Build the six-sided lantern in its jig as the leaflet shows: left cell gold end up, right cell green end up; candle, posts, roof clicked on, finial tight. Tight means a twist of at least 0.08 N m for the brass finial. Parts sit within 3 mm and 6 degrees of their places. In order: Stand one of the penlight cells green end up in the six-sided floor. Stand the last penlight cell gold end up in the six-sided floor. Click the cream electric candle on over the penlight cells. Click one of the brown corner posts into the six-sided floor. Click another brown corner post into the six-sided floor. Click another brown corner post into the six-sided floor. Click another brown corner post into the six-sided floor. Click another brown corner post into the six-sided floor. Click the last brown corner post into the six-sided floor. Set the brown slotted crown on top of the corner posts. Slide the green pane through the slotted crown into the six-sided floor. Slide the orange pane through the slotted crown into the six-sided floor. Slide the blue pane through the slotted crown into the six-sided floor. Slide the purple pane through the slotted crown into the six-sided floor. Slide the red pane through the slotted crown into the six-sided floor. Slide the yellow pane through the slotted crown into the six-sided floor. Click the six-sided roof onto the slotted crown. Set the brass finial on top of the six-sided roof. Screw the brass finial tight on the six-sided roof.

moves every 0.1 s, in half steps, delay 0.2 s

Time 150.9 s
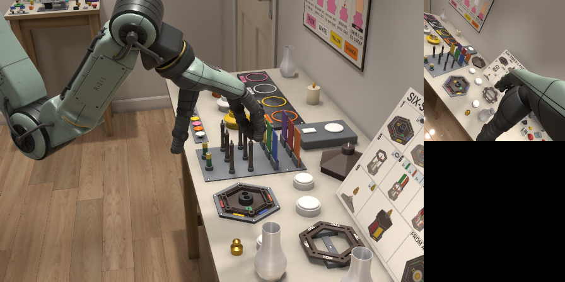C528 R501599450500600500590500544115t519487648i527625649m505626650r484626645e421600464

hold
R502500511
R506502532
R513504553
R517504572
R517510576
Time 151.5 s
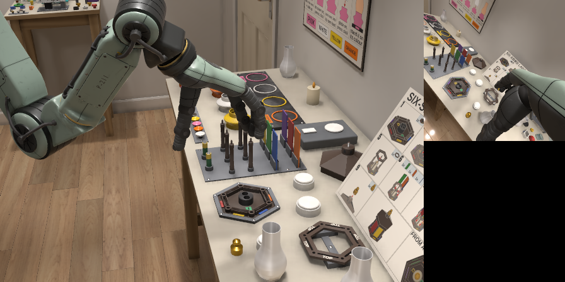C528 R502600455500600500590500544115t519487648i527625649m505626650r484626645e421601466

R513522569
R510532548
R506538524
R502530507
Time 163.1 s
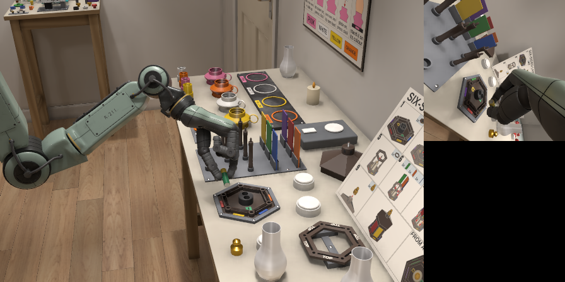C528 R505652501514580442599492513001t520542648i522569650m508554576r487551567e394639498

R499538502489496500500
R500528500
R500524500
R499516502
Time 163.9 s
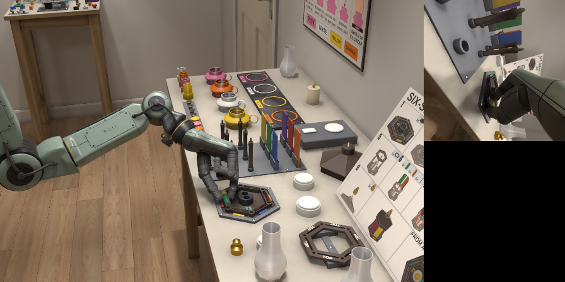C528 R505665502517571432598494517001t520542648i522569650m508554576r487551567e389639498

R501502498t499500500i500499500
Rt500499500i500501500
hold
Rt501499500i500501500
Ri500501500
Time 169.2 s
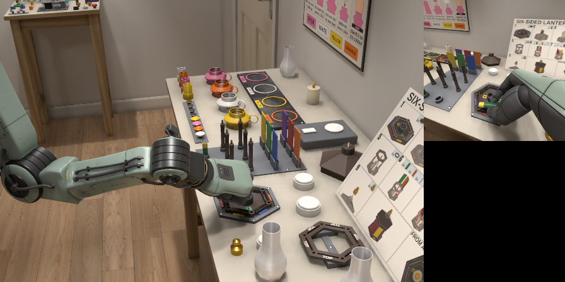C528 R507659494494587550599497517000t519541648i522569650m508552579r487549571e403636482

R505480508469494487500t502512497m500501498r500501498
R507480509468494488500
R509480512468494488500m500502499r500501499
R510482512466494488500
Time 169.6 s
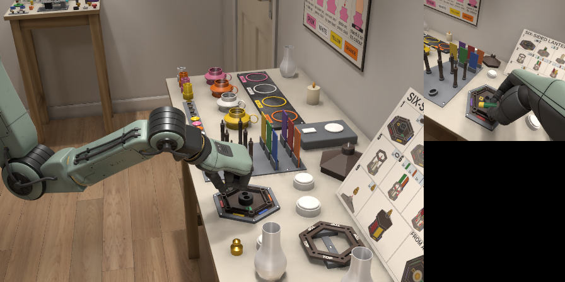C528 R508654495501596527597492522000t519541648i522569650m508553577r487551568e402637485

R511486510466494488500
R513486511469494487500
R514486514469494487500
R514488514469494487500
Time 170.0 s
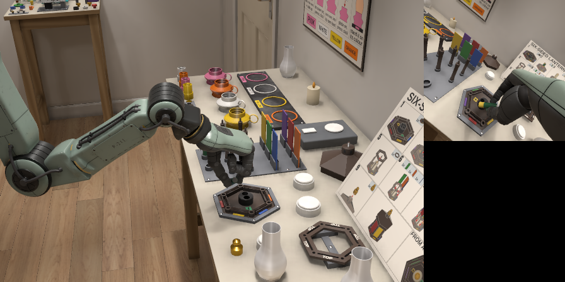C528 R511651496510599502595490529001t520541649i522569650m509554576r487551568e402637488

R513492511468494488500
R511496510466494488500
R509498510467494486500
R507502509469494487500
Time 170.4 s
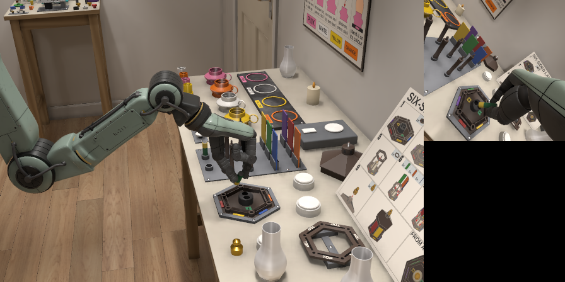C528 R515648498520596479593489536001t520541649i522569650m509554576r487551568e402637492

R507506509469494487500
R505510508467494486500
R504512508466494488500
R502518507468494488500
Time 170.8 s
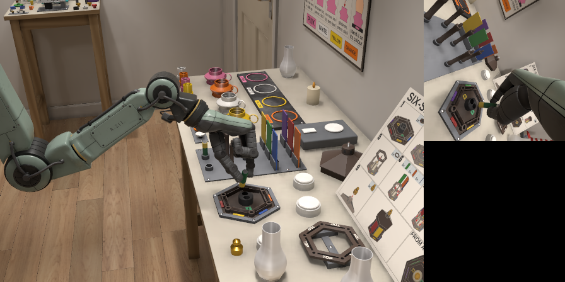C528 R517649499530585457590490543001t520541649i522569650m509554576r487551568e398638495

R500520506469494487500
R499524504474496489500
R499524504481496493500
R499516502491498497500
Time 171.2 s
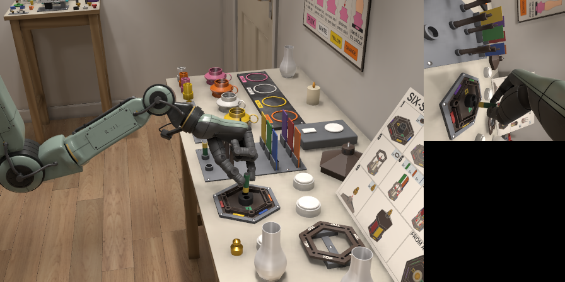C528 R518652500540569440587493549001t520541649i522569650m509554576r487551568e392639496

hold
hold
hold
hold
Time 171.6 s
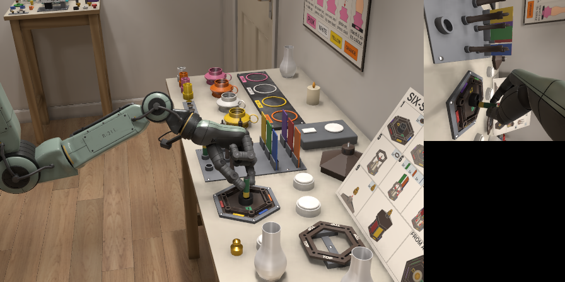C528 R518655500542564436586494550001t520541649i522569650m509554576r487551568e389640496

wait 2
R502502501501500496500
R501506503502500494500
R499508502501500496500
R500506500
R502506501t503512496
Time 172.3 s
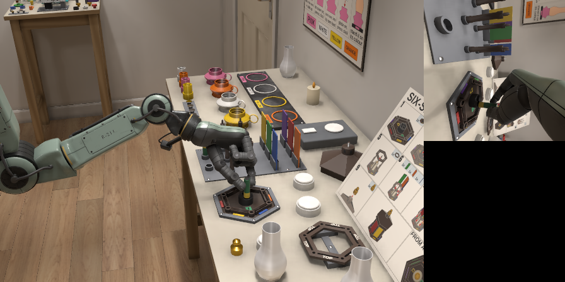C528 R518655500543564436586491550001t520541649i522569650m509554576r487551568e388640495

R500508500
R500508500
hold
hold
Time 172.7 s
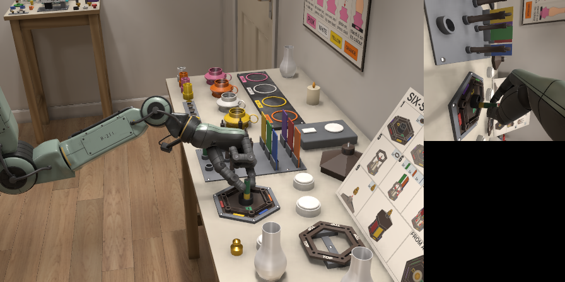C528 R518656500544564436586490550001t519541648i522569650m509554576r487551568e388640495

R501496498
R501488498
hold
R500494500
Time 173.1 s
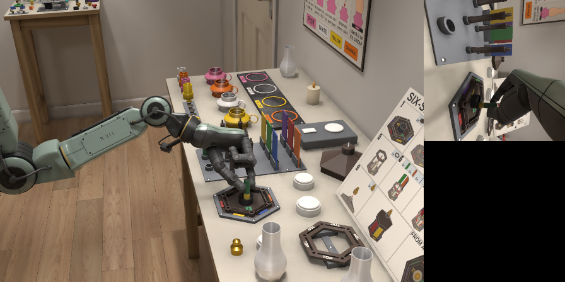C528 R518656500543564436586491550001t520541648i522569650m509554576r487551568e388640495

hold
hold
hold
hold
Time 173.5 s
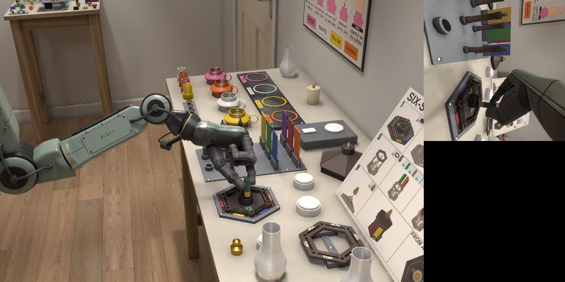C528 R518654500543564437586491550001t521541648i522569650m509554576r487551568e388640495

hold
R500504500
R500506500
R500508500
R500508500
R500506500
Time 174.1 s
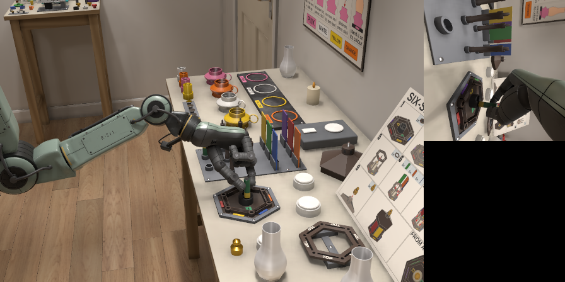C528 R518655500543564437586491550001t521541648i522569650m509554576r487551568e388640495

R500508500
R500508500
hold
hold
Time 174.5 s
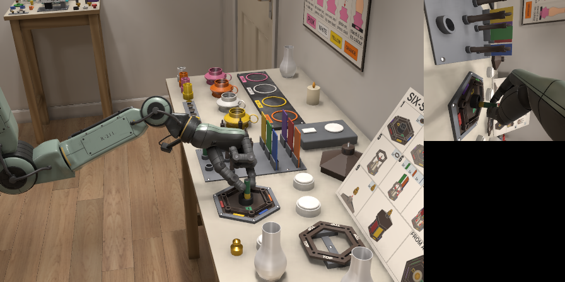C528 R518656500544564436586490550001t520541648i522569650m509554576r487551568e388640495

R500498500
R500490500
R500490500
hold
R500498500
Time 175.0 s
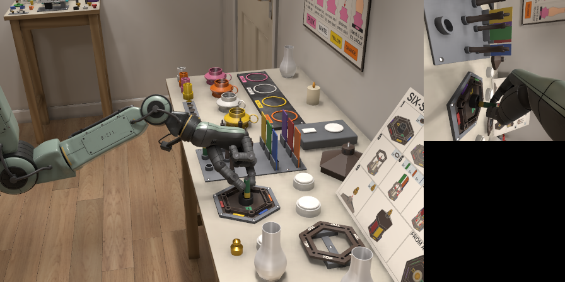C528 R518655500543564437586491550001t521541648i522569650m509554576r487551568e388640495

hold
hold
hold
hold
R498502499
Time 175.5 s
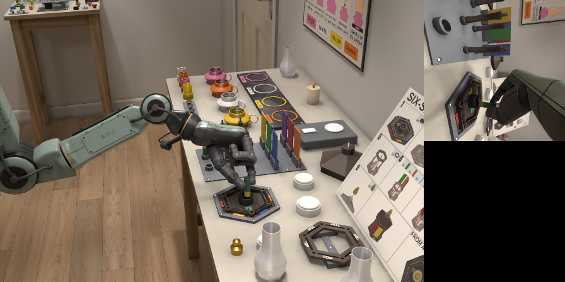C528 R518655500543564437586491550001t521541648i522569650m509554576r487551568e388640495

R500506500
R500508500
R500506500
R500506500
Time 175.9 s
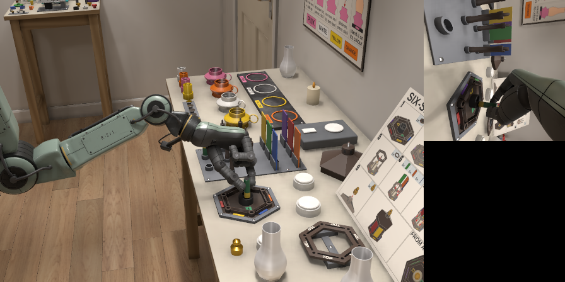C528 R518655500543564437586491550001t521541648i522569650m509554576r487551568e388640495

R500508500
hold
hold
R500496500
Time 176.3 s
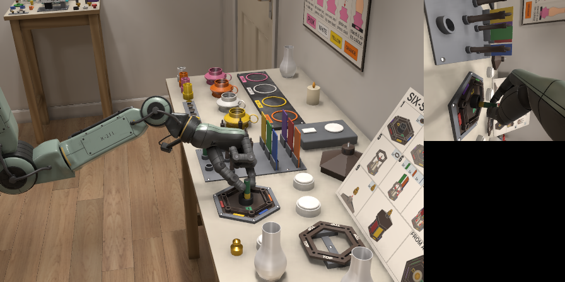C528 R518656500544564436586490550001t520541648i522569650m509554576r487551568e388640495

R500488500
hold
hold
R498498499
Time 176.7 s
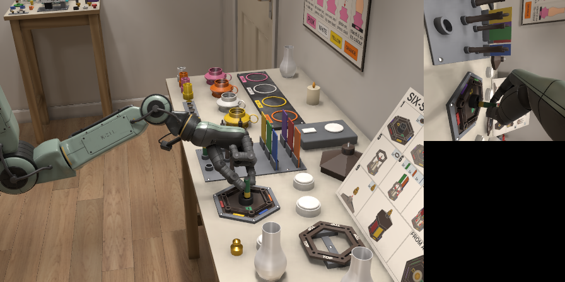C528 R518655500544564437586491550001t521541648i522569650m509554576r487551568e388640495

hold
R500500500
hold
hold
R498502499497500501500t500512497
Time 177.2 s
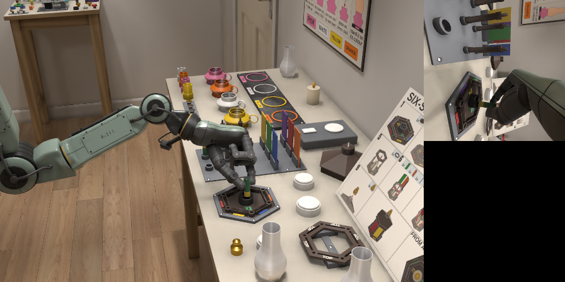C528 R518654500543564437586491550001t521541648i522569650m509554576r487551568e388640495

R498506499
R498508499
R499508502
R500508500
R500508500
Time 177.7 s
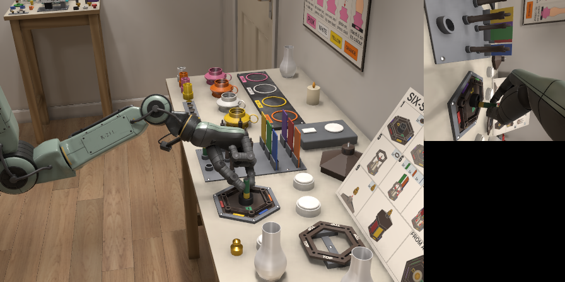C528 R518655500543563436586492550001t520541649i522569650m509554576r487551568e388640495

hold
Rt503512496
hold
hold
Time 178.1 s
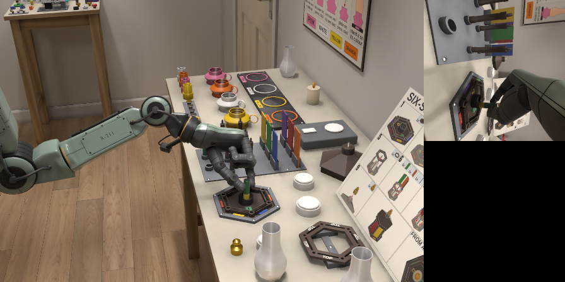C528 R518656500543563436586491550001t519542648i522569650m509554576r487551568e388640495

R501496498
R501488498
R502488501
hold
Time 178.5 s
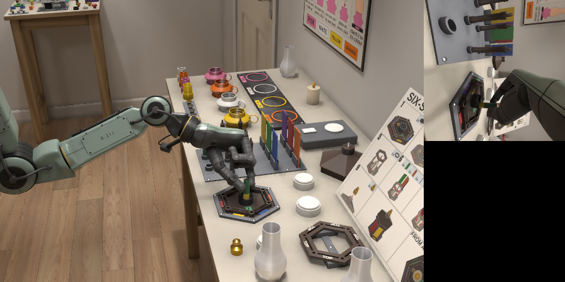C528 R518656500543563436586492550001t519541648i522569650m509554576r487551568e388640495

hold
hold
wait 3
R500502500503500499500
R500506500504500495500
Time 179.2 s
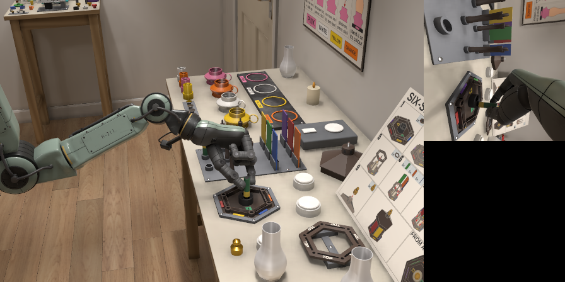C528 R518654500543563436586492550001t520541648i522569650m509554576r487551568e389640495

R498508499
R500506500
R500508500
R500508500
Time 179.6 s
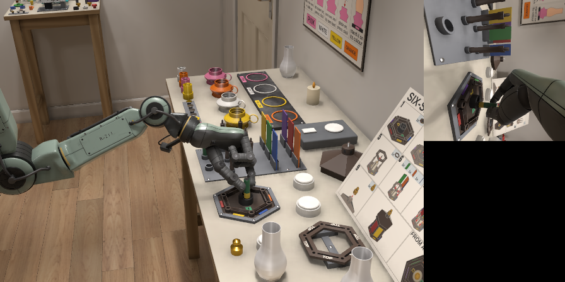C528 R518656500544564437586489550001t520541648i522569650m509554576r487551568e387640495

hold
hold
hold
R500508500
R500516500t502509498i501490497
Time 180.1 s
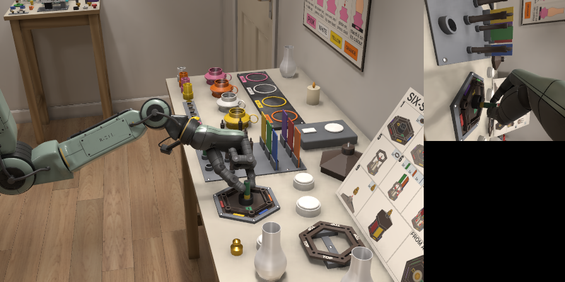C528 R518657500544564437586489550001t520541648i522569650m509554576r487551568e387640495

R500516500t501503499i501497499
R500510500t500499500i500501500
R500504500
Ri500501500
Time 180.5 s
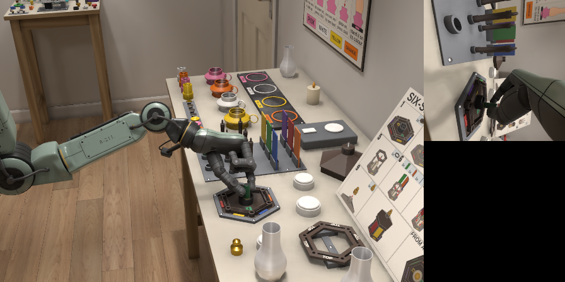C528 R518659500544564437586489550002t520541648i521569651m509554576r487551568e387640495

Rt500499500
Rt500497500i499503500
Rt500493500i499509499m500499503r500499503
R500496500i499507499m500499504r500498507
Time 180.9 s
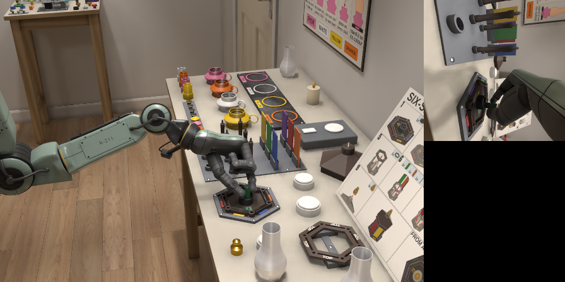C528 R518660500544564437586489550004t520539648i522571651m509554576r487551568e386640495

R500478500t500497500m500499509r500497508
R500454500502500501500t500501500m500499505r500498508
R499428502512506502500
R497414508519514505500m499500503r500500503
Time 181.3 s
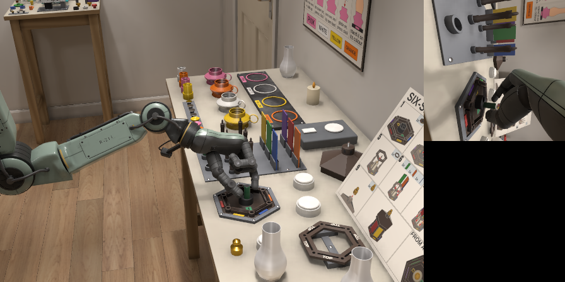C528 R518658500545564437586489550013t520533648i521578650m509553581r487549574e387640495

R493416521523520506500
R487430536527522508500r500500501
R479448552529522508500m500500503
R472464566529522508500
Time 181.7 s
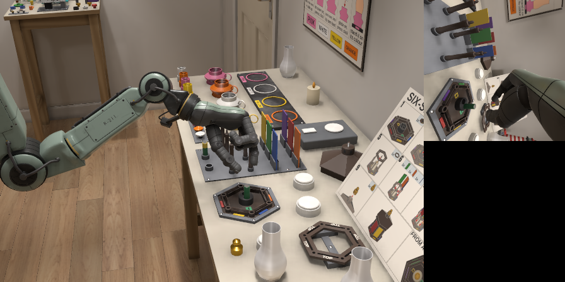C528 R517642502538572442590485540012t520535648i521578650m508552586r487548579e395639497

R464480581527522508500
R459492589528520506500m500500501
R458496593528520506500m500500501
R458498591529522508500
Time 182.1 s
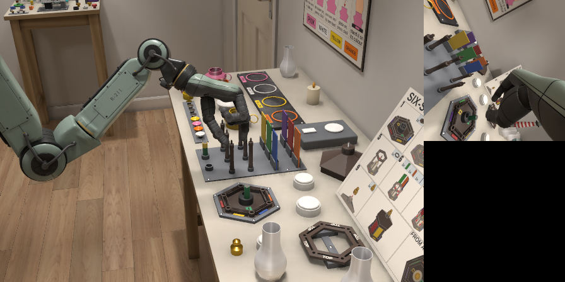C528 R510634517525585454596484522011t520535648i521578650m508552589r487548579e402636504

R459502589529522508500
R461508584529520508500
R468522571529520508500
R473538556527520508500
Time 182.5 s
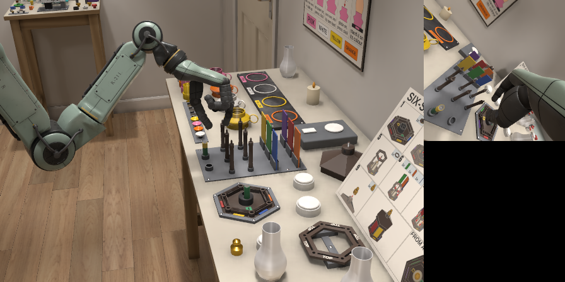C528 R500634538515594470599485503011t520535648i521578650m508552589r487548579e404634511

R480556537527520508500
R487570523527518508500
R496568511519514505500
R499562502512508502500
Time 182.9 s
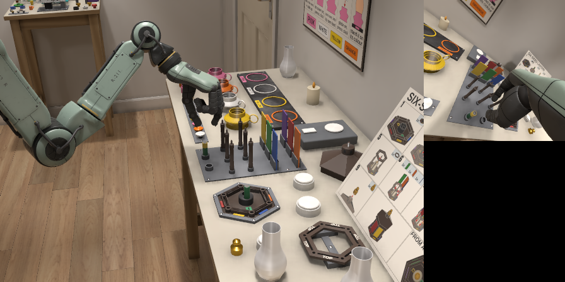C528 R494642551506599489599492485011t520535648i521578650m508552589r487548579e403634513

R500552500
R499542497
R500524500
hold
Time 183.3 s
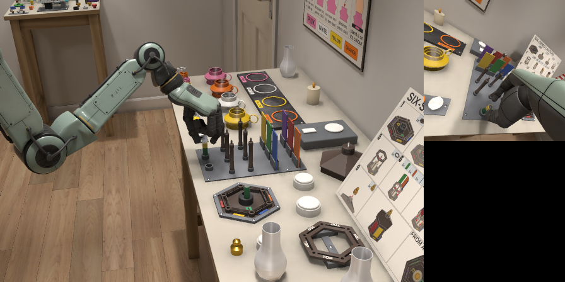C528 R493656553503600499597497477011t520535648i521578650m508552589r487548579e398636509

hold
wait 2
Rt500503500i500498500
Rt500504500i500497500
Rt500504500i500497500
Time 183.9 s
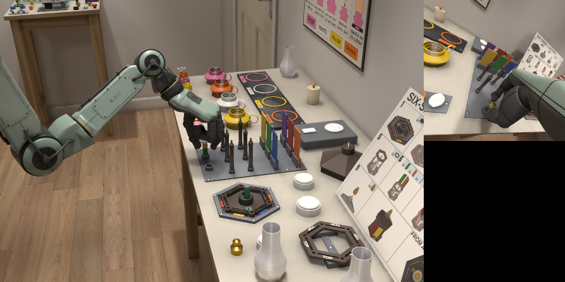C528 R493659553504600499597496477011t520535648i521578650m508552589r487548579e397637508

Rt499504500i500496500
hold
Rt500504500i501496500
Rt500504500i500496500
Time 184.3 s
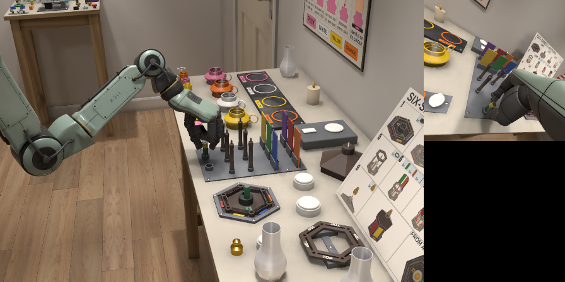C528 R493659553504600499597496477004t519540648i521574650m508552589r487548579e397637508

Rt500504500i500496500
Rt500502499i500498499
Rt501507498i501494498m500500497r500501498
Rt502511496i502490496m500500496r500500496
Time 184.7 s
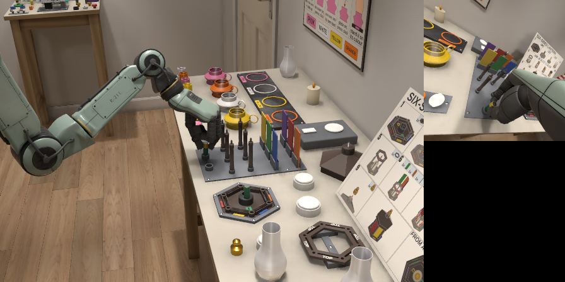C528 R493659553504600499597496477001t519542649i521572650m508552589r487548579e397637508

Rt502512496i502489496
R500488500t501512496i502489496m500500496r500500497
R500466500m500500496r500500497
R502442494500496500500m500500496r500500497
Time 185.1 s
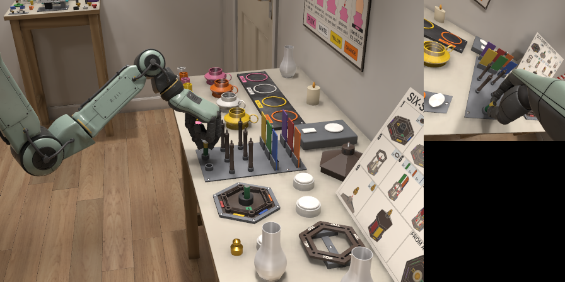C528 R493659553503600499597496477000t520543648i522571649m508552586r487548576e397637508

R508422484500492500500m500500496r500500497
R517422464500488500500m500500496r500501497
R531440437500484500500
R541464415500484500500m500500497r500501497
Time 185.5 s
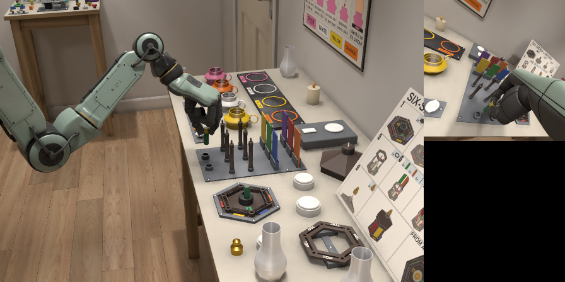C528 R494645551504600499598496482000t519543648i522571649m508553580r487549572e401635510

R545484404500486500500
R545496404500488500500i501489497m500501498r500501498
R547500404500488500500
R547502404498488499500m500501499r500502499
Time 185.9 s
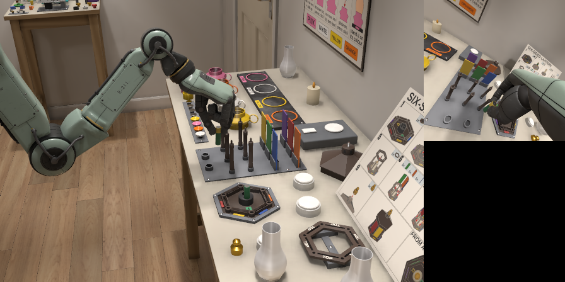C528 R503638532504600500600496493000t519543648i522571649m508553577r487550569e407635505

R545506404498488499500
R541524415501486498500
R533552431501486498500
R521566454498488499500
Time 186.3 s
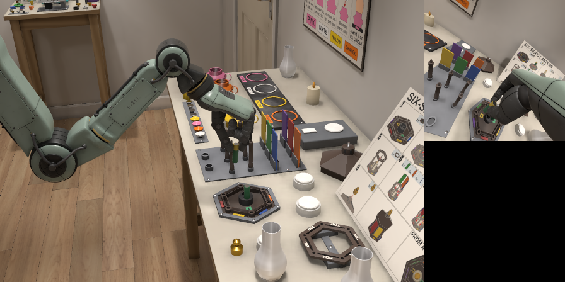C528 R514640511503600500600497503000t519543648i521571650m508554576r487552568e412634497

R507562479498492499500
R501542496501496498500
R499518502
hold
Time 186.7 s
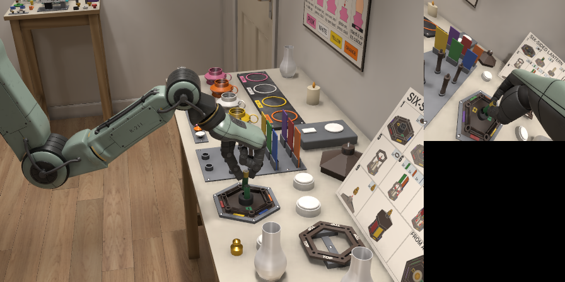C528 R517652502503600500599497512000t519543648i521571650m508554576r487552568e410634492

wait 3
R500500500
hold
hold
R498502499499500496500
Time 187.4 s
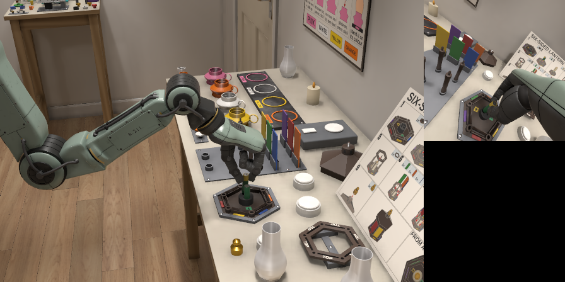C528 R517654503504600501599496512000t519543648i521571650m508554576r487552568e408635492

R496504501500500494500
R497506501
R500508500
R500510500
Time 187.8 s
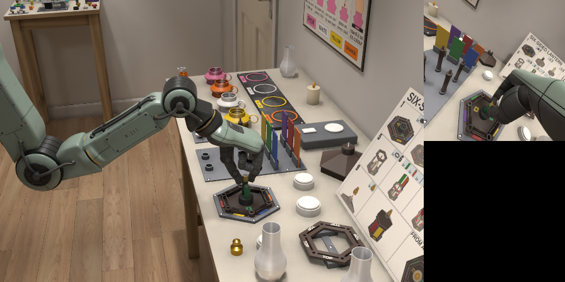C528 R517654503507600501599493512000t519543648i521571650m508554576r487552568e406636492

R500508500
R500504500
hold
hold
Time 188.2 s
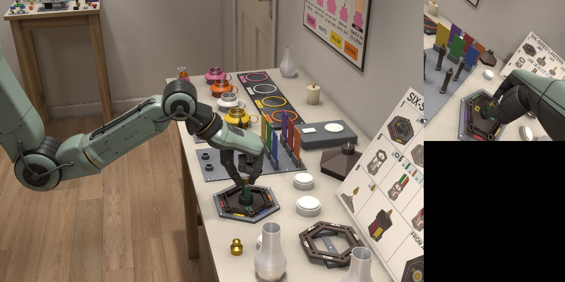C528 R517656503507600501599493512000t519543648i521571650m508554576r487552568e405636492

R500508500
R500516500t501508498i501491497
R500516500t500503499i500497499
R500510500t500499500i500501500
hold
